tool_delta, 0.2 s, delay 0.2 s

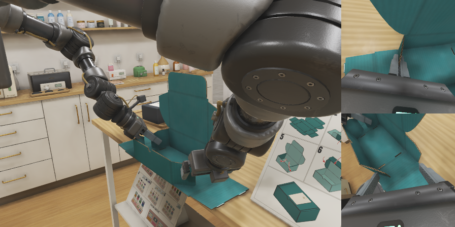R 75 336 622, -11 67 73, 99 -1 16, 108. L -64 348 882, 71 68 18, 24 1 -97, 2. Base. Camera 1271, -1 28 96, 100 5 0

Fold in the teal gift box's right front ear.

R520510522512503489468 L497501504500501502498 B500500500
